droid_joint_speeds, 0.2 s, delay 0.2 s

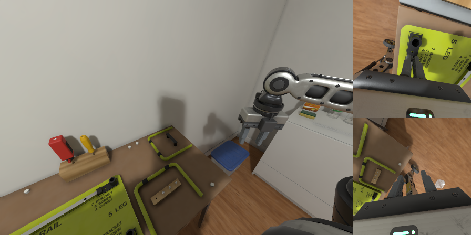R joints 66 101 -58 128 99 -94 59, 279 -399 266, 0 0 -100, -52 -85 0, 46. L joints 31 110 -82 124 -106 39 -56, 188 455 61, 2 0 -100, 98 18 2, 8. Torso joints 470. Base. Head -26 34. Camera 120 -38 562, 75 -36 -55, -43 -90 0

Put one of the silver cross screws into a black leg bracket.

[0.00, -0.01, 0.00, 0.00, 0.00, -0.01, 0.01, 0.58, 0.00, 0.00, 0.00, -0.01, 0.01, 0.00, -0.01, 1.00, 0.000, 0.000, 0.000, 0.00, 0.00, 0.00]
